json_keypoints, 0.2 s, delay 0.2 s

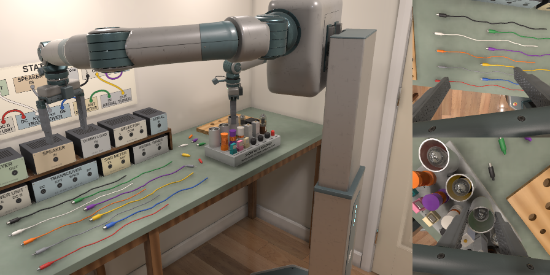R 454 -292 967, -1 0 -100, 50 -86 0, 50. L 653 501 1143, 0 0 -100, 0 -100 0, 128. Base. Camera -340 1255 1577, 49 -79 -37, -86 -51 -3
{"right": {"points": [454.3, -291.5, 1087.4, 436.1, -261.3, 967.5, 471.2, -321.7, 967.3]}, "left": {"points": [653.1, 501.2, 1262.6, 653.0, 427.3, 1142.6, 652.8, 575.3, 1142.6]}, "base": [0.0, 0.0, 0.000]}

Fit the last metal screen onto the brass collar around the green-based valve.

{"right": {"points": [453.7, -292.1, 1067.8, 438.1, -266.1, 947.9, 468.3, -318.0, 947.8]}, "left": {"points": [653.0, 501.4, 1262.7, 652.8, 427.4, 1142.7, 652.6, 575.4, 1142.7]}}
